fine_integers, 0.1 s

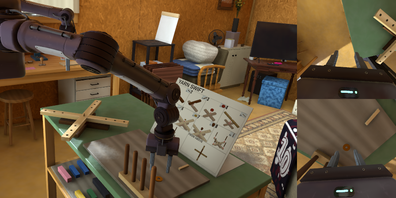R 481 -485 65, 0 0 -100, 74 -67 0, 46. L 448 386 206, 0 0 -100, -30 -95 0, 52. Base. Camera -63 -1128 647, 55 76 -36, 83 -56 9
48094,-48515,6529,-28701,-12701,-13,4631,44816,38552,20603,31049,-4776,-6,5217,0,0,0

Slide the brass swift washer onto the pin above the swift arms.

48095,-48455,5822,-28764,-12704,-25,4630,44802,38600,20586,31047,-4775,-11,5217,-3,2,6
